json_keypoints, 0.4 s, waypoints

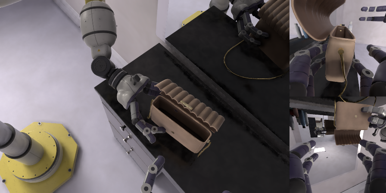R 977 -165 316, 32 94 -6, -95 32 -2, 169, tips 29 -98 235, 29 97 235, -29 98 235, -29 -97 235. L 904 89 156, 88 -46 -15, -46 -89 4, 133, tips 29 121 227, 29 -37 232, -29 -47 232, -29 46 235. Camera 863 -272 1018, -7 45 -89, 99 16 0
{"right": {"points": [937.6, -278.3, 322.7, 1066.0, -195.6, 317.4, 887.0, -134.3, 314.5], "thumb": [29.5, -97.7, 234.7], "index": [29.5, 97.1, 234.7], "middle": [-29.5, 97.8, 234.7], "ring": [-29.5, -97.5, 234.7]}, "left": {"points": [799.1, 144.3, 173.7, 869.1, 21.3, 159.0, 939.4, 157.0, 153.4], "thumb": [29.3, 121.0, 226.6], "index": [29.5, -37.5, 231.9], "middle": [-29.5, -47.1, 232.4], "ring": [-29.5, 45.9, 235.3]}}

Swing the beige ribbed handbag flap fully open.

{"right": {"points": [937.6, -278.7, 323.3, 1066.3, -196.1, 318.1, 886.6, -134.6, 315.1], "thumb": [29.5, -98.3, 234.8], "index": [29.5, 97.5, 234.6], "middle": [-29.5, 97.6, 234.7], "ring": [-29.5, -97.4, 234.6]}, "left": {"points": [800.2, 149.9, 110.9, 873.3, 32.7, 101.9, 936.5, 154.5, 87.1], "index": [29.5, -15.9, 224.5], "middle": [-29.5, -17.7, 224.7], "ring": [-29.5, -1.0, 218.9]}}
